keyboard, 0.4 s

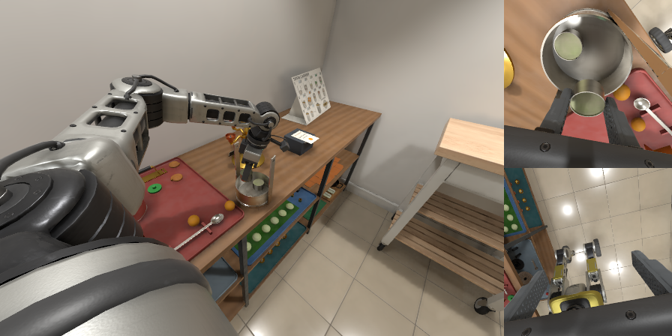R 348 57 32, 0 100 0, 71 0 -71, 110. L -16 393 481, -26 97 5, -22 -1 -97, 42. Base. Head 45 38. Camera 1310, 0 62 79, 100 0 0

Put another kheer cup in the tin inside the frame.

L> a3 f16 w6 x3
